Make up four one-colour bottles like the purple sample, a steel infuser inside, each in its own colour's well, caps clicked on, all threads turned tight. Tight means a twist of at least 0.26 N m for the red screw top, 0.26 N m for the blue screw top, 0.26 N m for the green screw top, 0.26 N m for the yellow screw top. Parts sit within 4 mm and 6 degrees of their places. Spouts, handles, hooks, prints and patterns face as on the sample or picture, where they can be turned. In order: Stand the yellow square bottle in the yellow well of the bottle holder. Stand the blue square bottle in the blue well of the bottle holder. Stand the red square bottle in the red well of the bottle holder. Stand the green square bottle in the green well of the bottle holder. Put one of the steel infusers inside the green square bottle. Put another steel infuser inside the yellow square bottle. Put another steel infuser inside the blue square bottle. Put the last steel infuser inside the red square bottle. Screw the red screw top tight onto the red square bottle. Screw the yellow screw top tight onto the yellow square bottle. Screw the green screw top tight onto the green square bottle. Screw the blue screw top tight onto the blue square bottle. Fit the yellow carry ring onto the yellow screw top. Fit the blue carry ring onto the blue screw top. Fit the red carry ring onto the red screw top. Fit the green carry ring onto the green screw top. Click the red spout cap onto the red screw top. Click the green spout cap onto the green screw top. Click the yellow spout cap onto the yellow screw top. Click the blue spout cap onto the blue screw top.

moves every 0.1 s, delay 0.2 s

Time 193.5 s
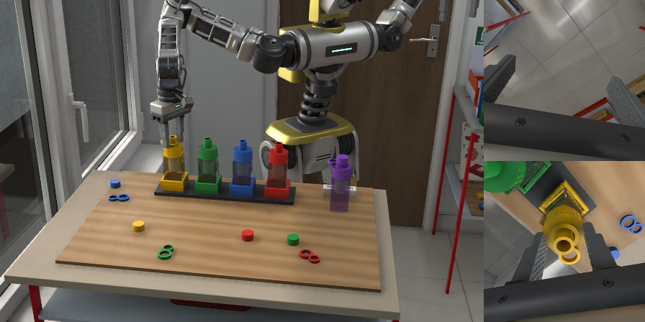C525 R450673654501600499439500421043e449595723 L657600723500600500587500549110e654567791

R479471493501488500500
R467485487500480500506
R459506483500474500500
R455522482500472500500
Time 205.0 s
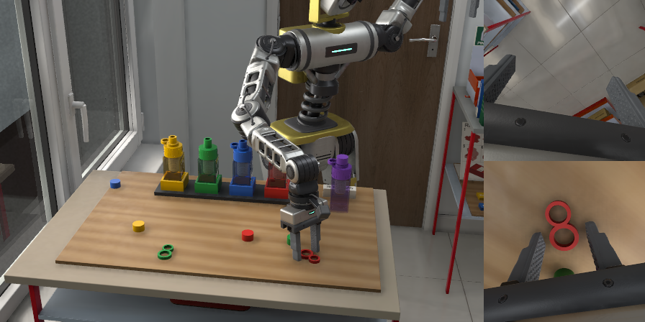C525 R537708570508599491423500437049e504650641 L657600723500600500587500549110e654567791

hold
R500500500
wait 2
R500487500500499500500
R500472502500497500500
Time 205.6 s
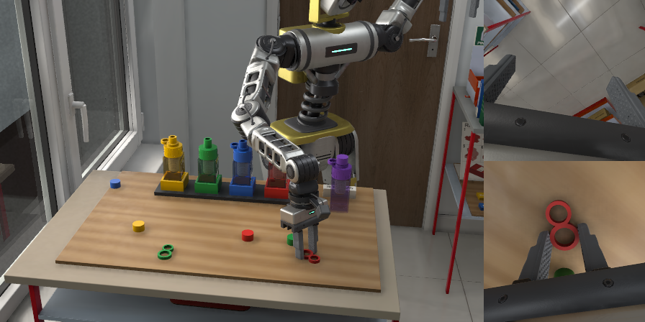C525 R537708570508599491423500437032e504649641 L657600723500600500587500549110e654567791

R499460509500489500500
R498456517500478500500
R496460526500467500500
R495468534501458500500
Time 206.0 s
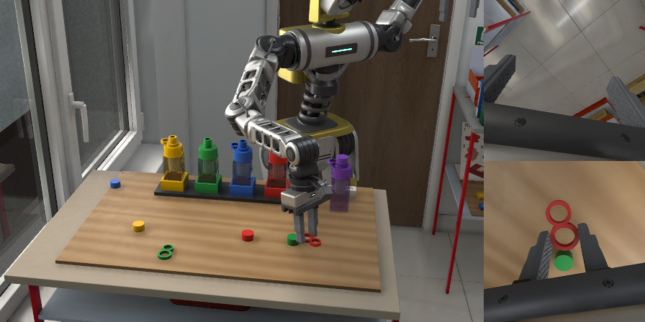C525 R537695572509599491431500428032e500646641 L657600723500600500587500549110e654567791

R495476537501454500500
R495481537501453500500
R494483537501453500500
R494484537501453500500
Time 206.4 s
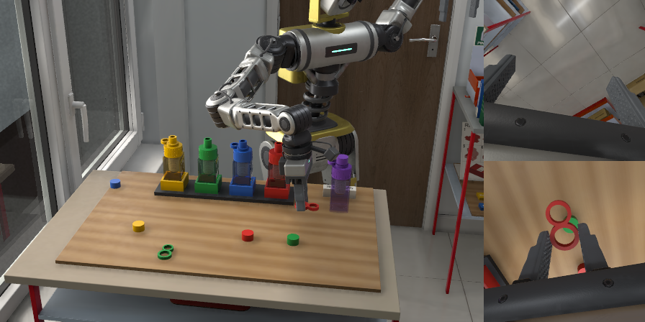C525 R535682586512599497485499401032e487642644 L657600723500600500587500549110e654567791

R494484537501453500500
R494484537501454500500
R494483537501454500500
R494483537501453500500
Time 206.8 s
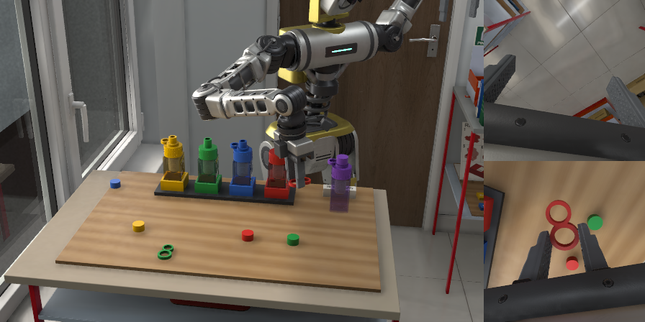C525 R532674602510599505552499415032e478639648 L657600723500600500587500549110e654567791

R493483536501453500500e487488508
R493484536501453500500e486487509
R493484536501453500500e488485508
R493483536501453500500e489488508
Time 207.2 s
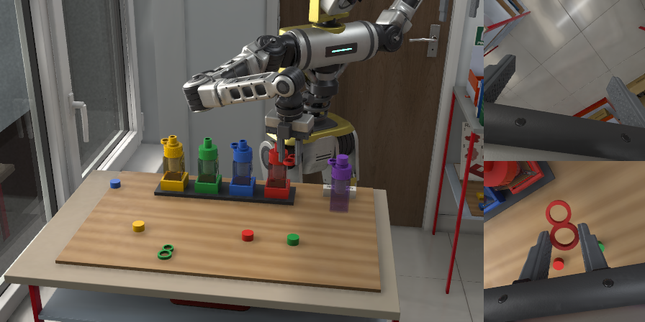C525 R529667618504599511595500467032e471635652 L657600723500600500587500549110e654567791

R494483535501454500500e491490507
R494485534501454500500
R493492533501455500500
R494501531501459500500
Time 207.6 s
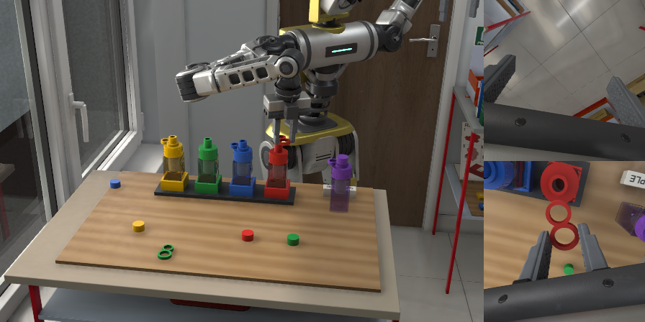C525 R525660633496599511593500536032e466629655 L657600723500600500587500549110e654567791

R496511521501472500500
R498517509500486500500
R499513503
R500506501500499500500
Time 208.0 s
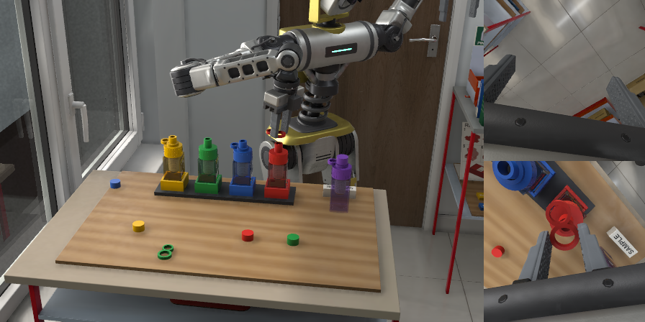C525 R523662644491599508564500577032e462628659 L657600723500600500587500549110e654567791

hold
hold
hold
R500503499
R500505499
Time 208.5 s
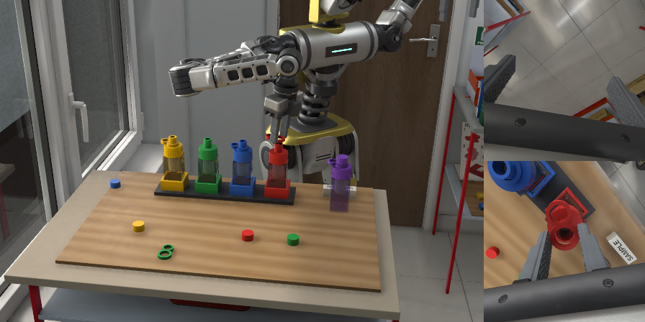C525 R523664645490599507562500578032e461628660 L657600723500600500587500549110e654567791

R500506500
R500506500
R500504500
hold
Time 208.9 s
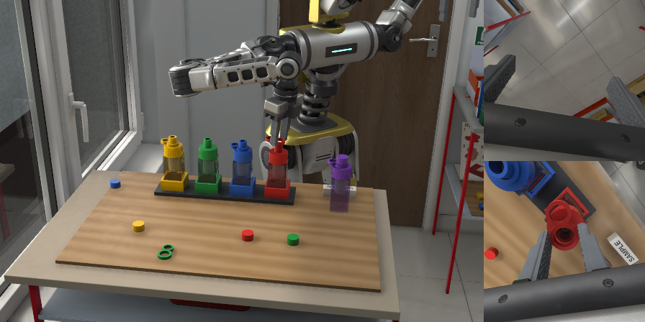C525 R523666644490599507562500578032e461628661 L657600723500600500587500549110e654567791

hold
R500507500
R500513500
R500513501
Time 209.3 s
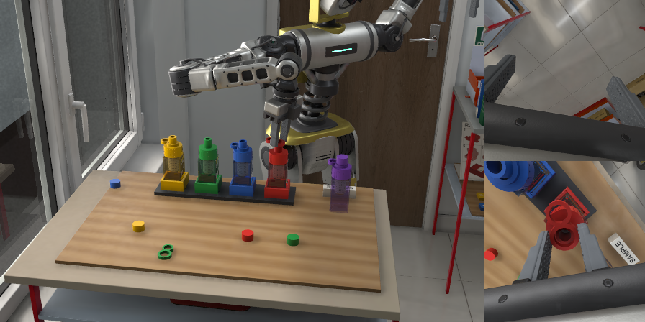C525 R523667644490599507562500578032e461628661 L657600723500600500587500549110e654567791

R500509500
R500505500
hold
hold
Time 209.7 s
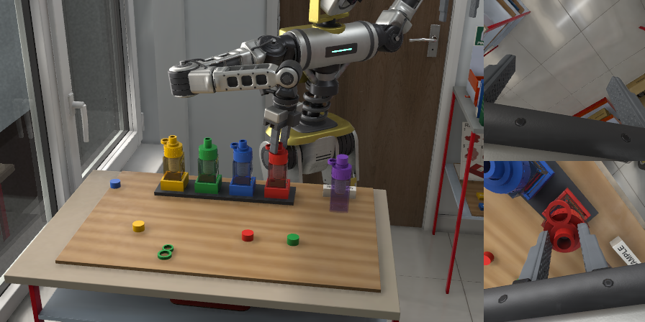C525 R523672644490599507562500578032e460628662 L657600723500600500587500549110e654567791

hold
R500500500501500500511
hold
R500500500500500500500
hold
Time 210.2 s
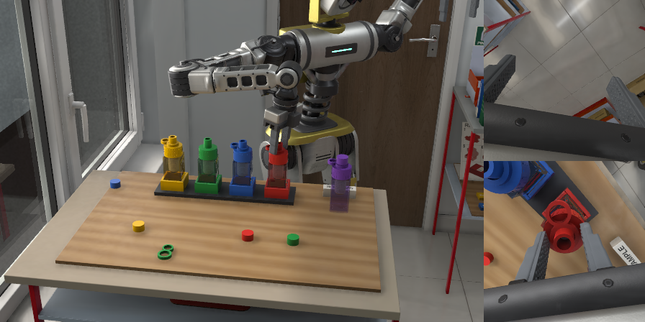C525 R523673644490599508562500578043e460629662 L657600723500600500587500549110e654567791

R500492500
R500479500
R495469495500507500500
R487467487501520501500
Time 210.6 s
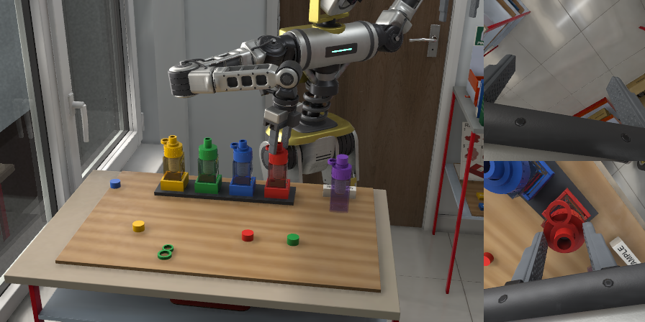C525 R523671644490599508562500578043e460628661 L657600723500600500587500549110e654567791

R479478480503533502506
R474497475503543502500
R471510472503547502500
R470514471504548501500
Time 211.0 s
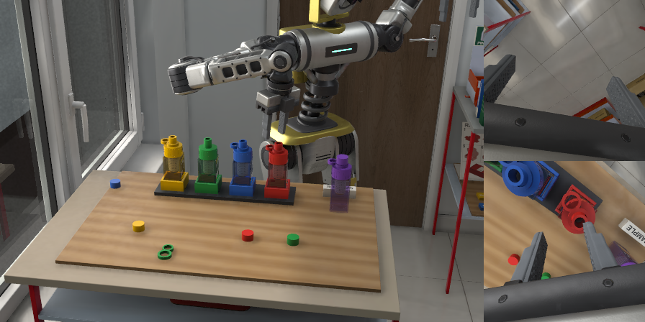C525 R518659639492599512581499558049e460626662 L657600723500600500587500549110e654567791

R471514470504548500500
R472514470503548500500
R472514470503547500500
R472514469503547499500
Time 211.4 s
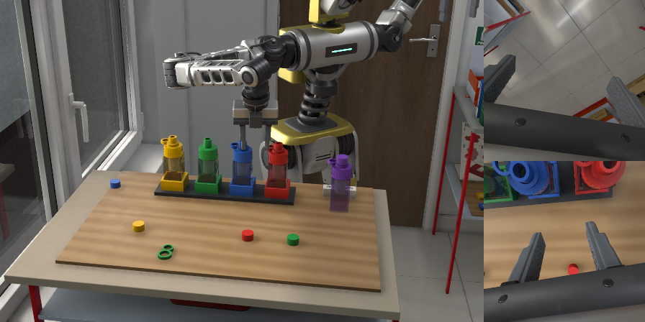C525 R507663628501598520600499499049e456624667 L657600723500600500587500549110e654567791

R472515468503548498500
R472515467502548497500
R472514467501548497500
R472514467501548497500
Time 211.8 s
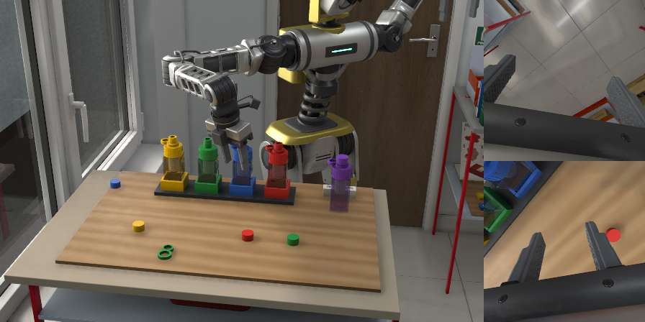C525 R494670613519596519568501427049e455624669 L657600723500600500587500549110e654567791

R472514466500547497500
R471514465499547497500
R470514464498548497500
R469514464498548497500
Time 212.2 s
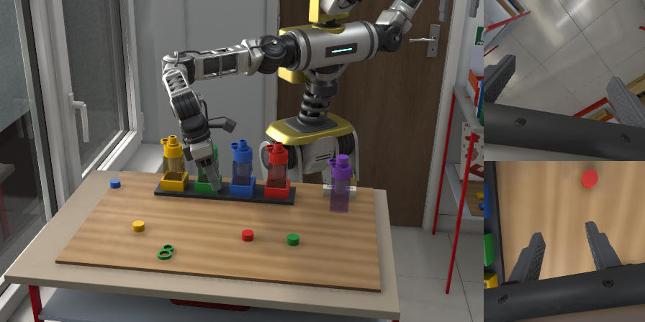C525 R483676600531595504512501401049e454624669 L657600723500600500587500549110e654567791

R468514465497548497500
R468514465497548498500
R468515466497547498500
R469517467496546499500
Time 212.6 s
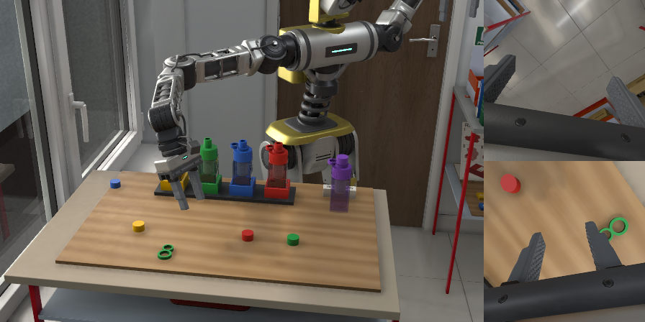C525 R468683583528593477436500423049e456626667 L657600723500600500587500549110e654567791

R475520474496537500500e510509487
R486522484497522500500
R494517492498509500500
R499510497
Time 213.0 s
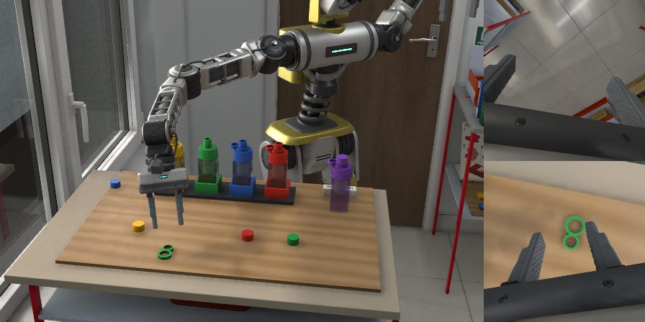C525 R455690570510591460403501478049e460631662 L657600723500600500587500549110e654567791

R500502499500500501500
hold
hold
R501507500
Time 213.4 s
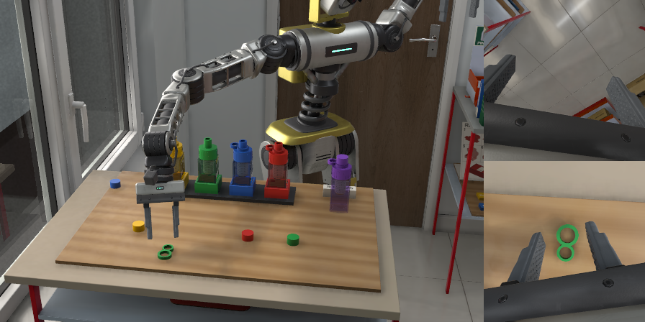C525 R453695567506591458401500486049e462633661 L657600723500600500587500549110e654567791

R500514500
R500521500
R500523500
R501521501
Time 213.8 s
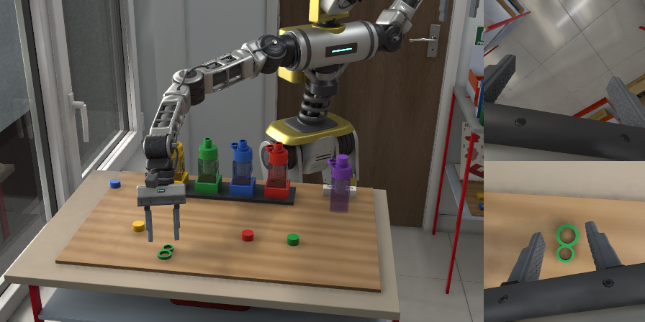C525 R453697567506591458401500486049e462634660 L657600723500600500587500549110e654567791

R500515500
R500507500
R500502500
R499500500500501500500
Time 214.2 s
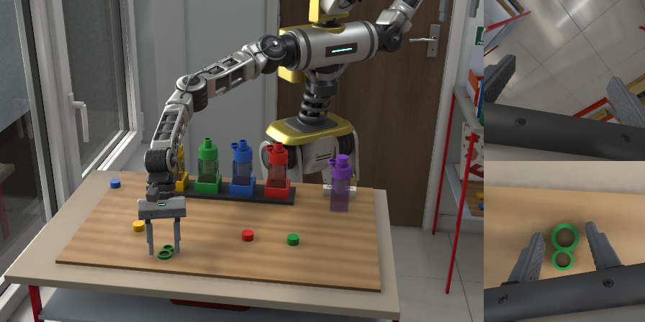C525 R453706568506591458401500486049e464637659 L657600723500600500587500549110e654567791

R499500500500501500479
hold
hold
hold
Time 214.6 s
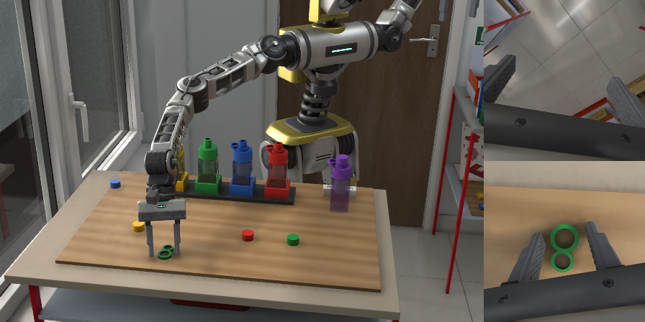C525 R453707567506591458401500487044e465638658 L657600723500600500587500549110e654567791

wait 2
R501485501
R501470503500499500500
R503459511500496500500
R507455520500492499500
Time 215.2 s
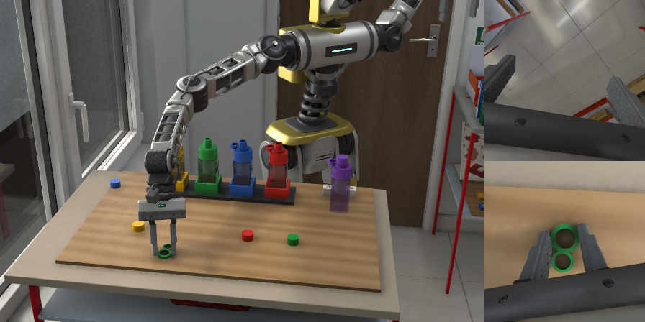C525 R453707568506591458401500486032e464636659 L657600723500600500587500549110e654567791

R510460532500487499500
R513469541500483500500
R515476548501482500500
R516480550501481499500e486468540
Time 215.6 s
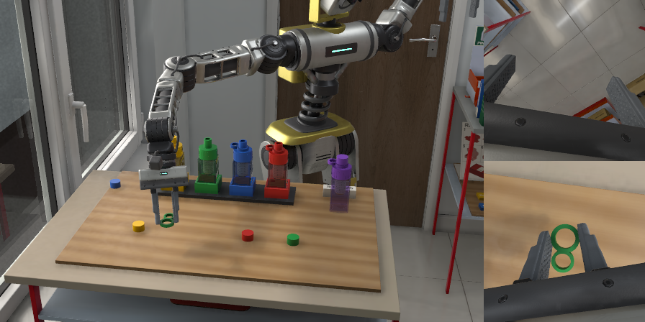C525 R455687576510590459403500476032e454624670 L657600723500600500587500549110e654567791

R515482550501481499500
R515482550501481499500
R515482550501480499500
R516482550500480499500
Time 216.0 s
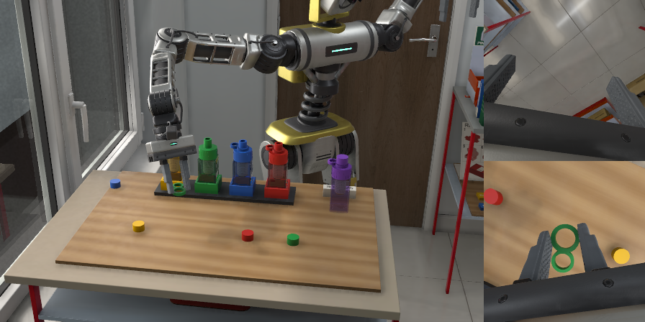C525 R461677597520591463413499451032e447610687 L657600723500600500587500549110e654567791

R515482550500481499500
R515481550501481500500
R515481550501480500500
R515482550500480499500e504499540
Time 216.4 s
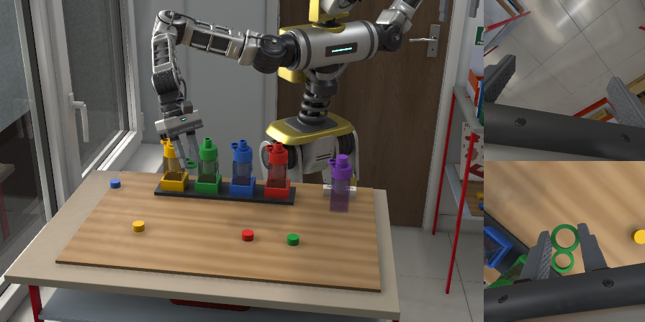C525 R467669618530591470430499428032e446602705 L657600723500600500587500549110e654567791

R514483550500481499500e506501540
R513486548501482499500e507502536
R510498534501486500500
R506511519500492500500
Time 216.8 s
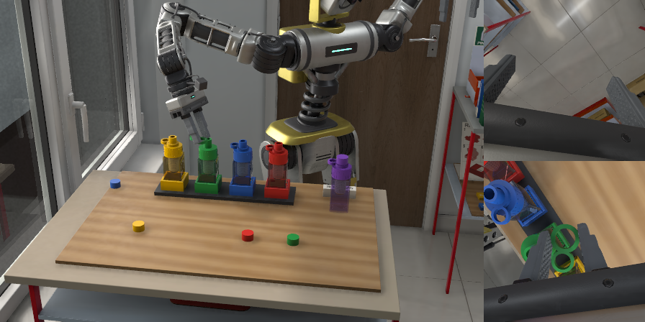C525 R473662640537591480453499412032e447600722 L657600723500600500587500549110e654567791

R502512508500496499500
hold
R500501500
hold
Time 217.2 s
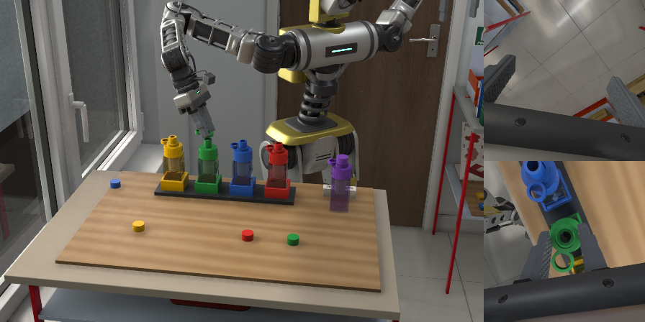C525 R476664651540591485466500406032e449601730 L657600723500600500587500549110e654567791

hold
hold
R500502500
R501505500
R501507500
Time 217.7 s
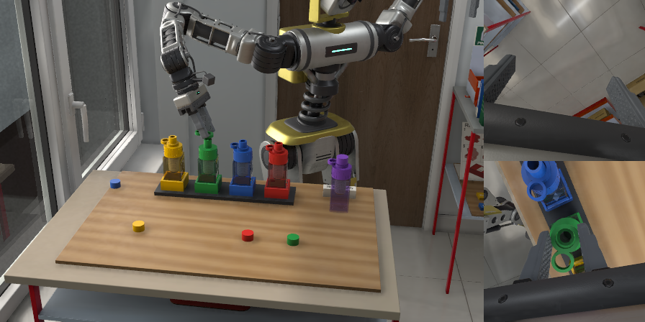C525 R476664651540590485466500406032e448602729 L657600723500600500587500549110e654567791

R500506500
R500504500
R500501500
hold
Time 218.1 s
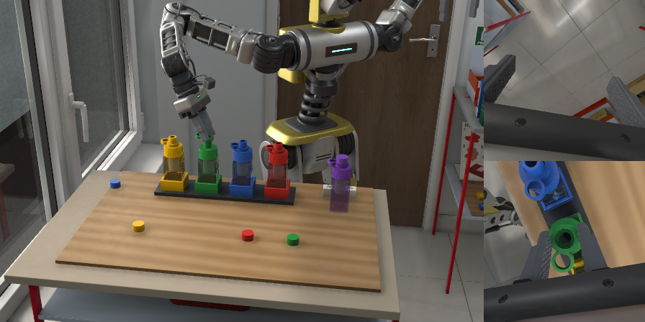C525 R476666651540590486466500406032e448602729 L657600723500600500587500549110e654567791

hold
R500507500
R500513500
R500513500
R500510500
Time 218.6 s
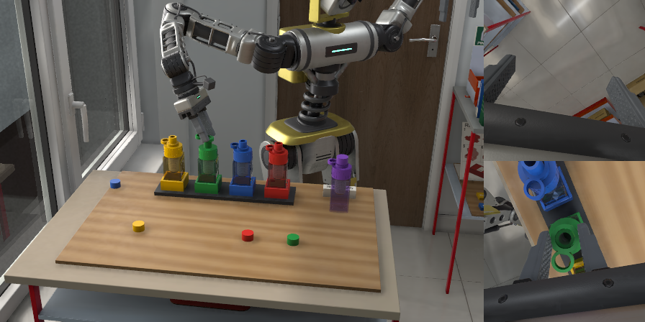C525 R476668651540590485466500406032e448602729 L657600723500600500587500549110e654567791

hold
hold
R500500500
hold
